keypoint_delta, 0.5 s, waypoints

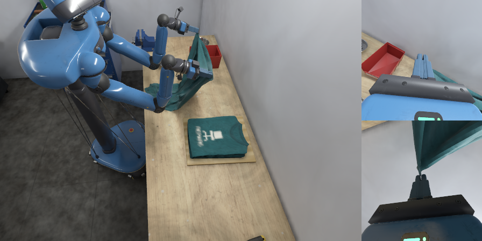R 168 717 814, 94 35 3, -3 0 100, 2. L 119 715 1229, 92 35 19, 31 -30 -90, 2. Base. Camera 1991, 2 81 58, 100 -3 0

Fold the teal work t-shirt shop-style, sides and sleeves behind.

R444426490513455508510455517 L444426502511456493518454486 B500500500
